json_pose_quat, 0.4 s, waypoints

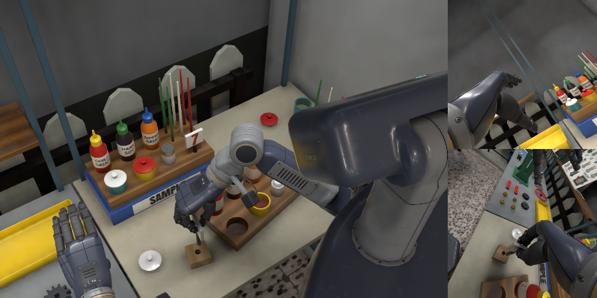R 406 -117 140, 0 0 -100, 58 82 0, 3, tips 14 37 124, 23 54 126, 6 56 124, -10 40 61, -21 40 55. L 508 80 254, 75 -44 -50, -43 25 -87, 96, tips 15 12 123, 21 -106 124, 4 -106 125, -13 -107 122, -28 -104 102. Base. Camera 2 336 1070, 39 -54 -75, -81 -59 0
{"right": {"position": [0.406, -0.117, 0.140], "rotation": [0.001, 0.304, 0.953, -0.001], "gripper": 0.003, "thumb": [0.014, 0.037, 0.124], "index": [0.023, 0.054, 0.126], "middle": [0.006, 0.056, 0.124], "ring": [-0.010, 0.040, 0.061], "little": [-0.021, 0.040, 0.055]}, "left": {"position": [0.508, 0.080, 0.254], "rotation": [0.250, -0.432, 0.750, -0.434], "gripper": 0.096, "thumb": [0.015, 0.012, 0.123], "index": [0.021, -0.106, 0.124], "middle": [0.004, -0.106, 0.125], "ring": [-0.013, -0.107, 0.122], "little": [-0.028, -0.104, 0.102]}, "base": [0.000, 0.000, 0.000]}

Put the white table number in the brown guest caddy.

{"right": {"position": [0.390, -0.185, 0.179], "rotation": [-0.001, 0.421, 0.907, 0.002], "gripper": 0.000, "thumb": [0.017, 0.054, 0.118], "index": [0.021, 0.044, 0.122], "middle": [0.005, 0.050, 0.121], "ring": [-0.010, 0.041, 0.058], "little": [-0.021, 0.041, 0.053]}}
